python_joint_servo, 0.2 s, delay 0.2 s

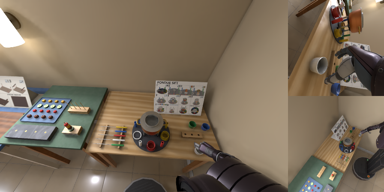R joints -44 43 9 81 -41 16 33, 224 -454 83, 35 -41 -84, 76 65 0, 72, tips 13 -3 105, 20 82 106, 6 82 106, -8 34 56, -18 33 50. Torso joints 901. Base. Head -17 47. Camera 124 -27 822, 65 -20 -73, -29 -96 0
arm.servo_j([-0.774, 0.746, 0.162, 1.419, -0.714, 0.286, 0.575])
arm.gripper.move(0.072)
arm.move_thumb(0.013, -0.003, 0.105)
arm.move_index(0.020, 0.082, 0.106)
arm.move_middle(0.006, 0.082, 0.106)
arm.move_ring(-0.008, 0.034, 0.056)
arm.move_little(-0.018, 0.033, 0.050)
torso.move(0.901)
base.move(0.000, 0.000, 0.000)
head.move(-0.299, 0.821)

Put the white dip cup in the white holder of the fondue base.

arm.servo_j([-0.735, 0.712, 0.167, 1.365, -0.721, 0.313, 0.539])
arm.move_index(0.020, 0.083, 0.105)
arm.move_little(-0.018, 0.032, 0.051)
